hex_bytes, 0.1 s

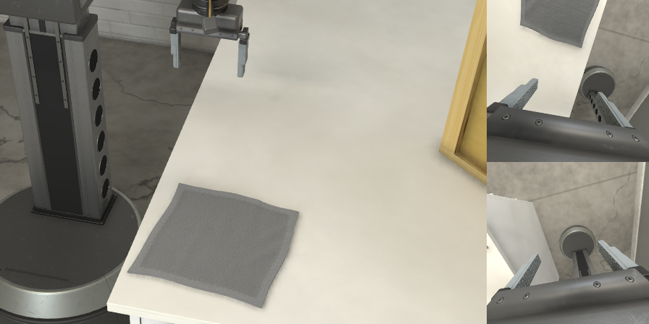R -521 794 1256, 0 100 0, -98 0 20, 110. L -30 830 1259, 0 100 0, -98 0 20, 110. Camera 1986, 3 64 76, 100 -4 0

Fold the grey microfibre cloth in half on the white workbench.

8007FF8008008008000008AE82E80D81C8068205D1
